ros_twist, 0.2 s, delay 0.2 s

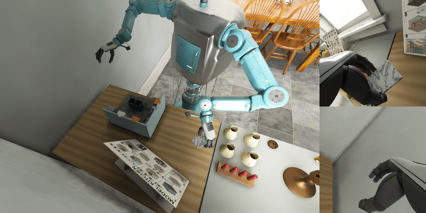R 547 -361 302, 52 -5 -85, 85 -9 52, 56, tips 15 11 124, 24 82 126, 6 82 125. L 377 430 156, 11 0 -99, -23 -97 -2, 53, tips 15 -11 125, 23 -79 126, 6 -79 125. Base. Camera 706 545 917, -30 -48 -82, -80 60 -6

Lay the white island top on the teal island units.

right_twist: {linear: {x: 0.000, y: 0.000, z: 0.000}, angular: {x: 0.00, y: 0.00, z: 0.00}}
right_gripper: {position: 0.057}
right_thumb: {thumb_x: 0.000, thumb_y: 0.000, thumb_z: 0.000}
right_index: {index_x: 0.000, index_y: 0.000, index_z: 0.000}
right_middle: {middle_x: 0.000, middle_y: 0.000, middle_z: 0.000}
left_twist: {linear: {x: 0.001, y: 0.001, z: 0.187}, angular: {x: 0.00, y: -0.49, z: 0.00}}
left_gripper: {position: 0.038}
left_thumb: {thumb_x: 0.000, thumb_y: 0.000, thumb_z: 0.000}
left_index: {index_x: 0.000, index_y: 0.000, index_z: 0.000}
left_middle: {middle_x: 0.000, middle_y: 0.000, middle_z: 0.000}
cmd_vel: {linear: {x: 0.000, y: 0.000}, angular: {z: 0.00}}
